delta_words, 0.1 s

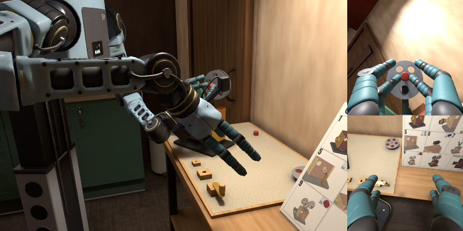R 100 247 528, 61 76 22, 35 0 -94, 110, tips 19 -63 131, 19 63 132, -19 63 131, -19 -63 131. L 102 202 929, 77 -57 28, 60 51 -62, 36, tips 19 26 131, 19 -26 131, -19 -15 131, -19 16 131. Base. Camera 456, -1 31 95, 100 5 0

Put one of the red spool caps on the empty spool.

R right 0 open 1t500500500m500501500r500499500 L right 4 up 1 away 5 cw 1 open 1t500500500i500500500m500513495r500487495 B500500500
